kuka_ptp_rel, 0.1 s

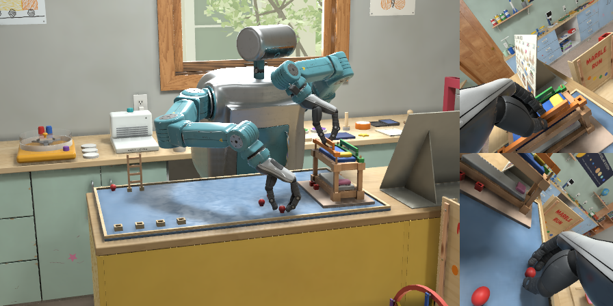R joints 97 38 -78 71 96 -61 -25, 666 -190 28, 0 0 -100, 59 80 0, 22, tips 15 29 124, 24 65 126, 6 66 125. L joints 131 -10 -102 61 88 -113 144, 581 2 181, 23 -3 -97, -22 -98 -3, 1, tips 15 -38 124, 24 -55 125, 6 -54 126. Torso joints 176. Base. Camera 2159 -974 591, -89 38 -24, 39 92 -1

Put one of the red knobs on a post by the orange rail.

R: GRIP(13.6)
R: SET_thumb({thumb_x -0.5, thumb_y 1.1, thumb_z 0.0})
R: SET_index({index_x 0.0, index_y -3.9, index_z -0.9})
R: SET_middle({middle_x 0.0, middle_y -1.7, middle_z 0.0})
L: PTP_REL {A1 -0.36, A2 0.07, A3 -0.19, A4 0.42, A5 -0.08, A6 0.26, A7 0.47}
L: GRIP(0.0)
